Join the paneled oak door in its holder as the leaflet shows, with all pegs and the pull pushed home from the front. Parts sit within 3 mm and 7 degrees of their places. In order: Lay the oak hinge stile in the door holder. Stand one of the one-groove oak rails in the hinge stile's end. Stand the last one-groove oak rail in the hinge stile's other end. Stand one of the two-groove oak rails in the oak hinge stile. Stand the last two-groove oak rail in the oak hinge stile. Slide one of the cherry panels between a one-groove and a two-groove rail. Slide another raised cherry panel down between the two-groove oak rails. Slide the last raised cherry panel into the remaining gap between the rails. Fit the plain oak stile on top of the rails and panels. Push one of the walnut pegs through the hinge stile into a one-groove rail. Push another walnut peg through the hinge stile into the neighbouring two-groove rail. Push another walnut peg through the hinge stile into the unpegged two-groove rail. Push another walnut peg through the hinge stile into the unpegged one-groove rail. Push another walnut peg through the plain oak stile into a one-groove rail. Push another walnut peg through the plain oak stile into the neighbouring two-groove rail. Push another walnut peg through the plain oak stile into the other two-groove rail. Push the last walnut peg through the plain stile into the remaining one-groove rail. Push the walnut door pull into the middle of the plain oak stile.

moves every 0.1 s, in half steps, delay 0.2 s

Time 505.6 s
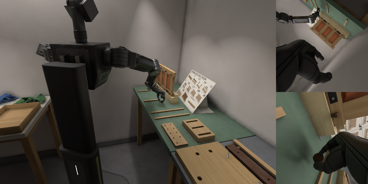C523 R555647544513588454596500527011t512522604i513555605m506538553r492535547l482535543e528559498 L384576619558501581420482557022t512484604i513437605m506464562r492466555l483468550e323535532

hold
hold
R500488507501492498500
R497476518502484494500
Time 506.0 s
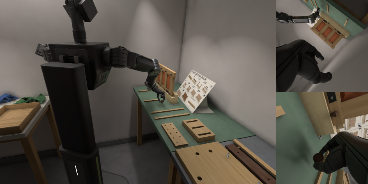C523 R555647544513588454596500527011t512522604i513555605m506538553r492535547l482535543e528559498 L384576619558501581420482557022t512484604i513437605m506464562r492466555l483468550e324535532

R494458535504472491500
R490446550504464488500
R489438559505458486500
R490436560505456486500t502512497r500501500
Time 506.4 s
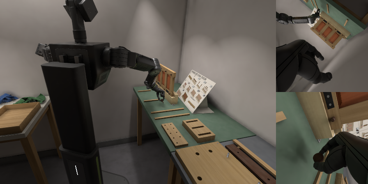C523 R555643548520588457593496537011t512522604i513555605m506538553r492535547l482535543e529556498 L384576619558501581420482557022t512484604i513437605m506464562r492466555l483468550e323535532

R490434560505454486500
R492432561506452485500e505456506
R491432563506452485500e502460511
R491432563506452485500e502458507
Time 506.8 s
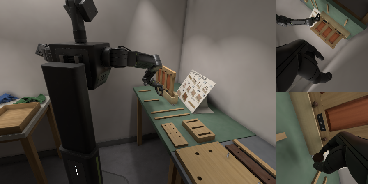C523 R554632559537587467580488558012t512522604i513555605m506538553r492536547l482535543e530549499 L384576619558501581420482557022t512484604i513437605m506464562r492466555l483468550e323535532

R491432563506452485500
R491432563506452485500
R493434560505452486500e513480490
R493434560505454486500e514494488
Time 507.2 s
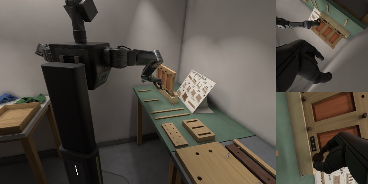C523 R552621570552584482560480577012t513522604i513555605m506538553r492536547l482535543e531542500 L384576619558501581420482557022t512484604i513437605m506464562r492466555l483468550e323535532

R494434558505454486500e516494482
R495434561506452485500
R495432561506452485500
R493432562508452483500
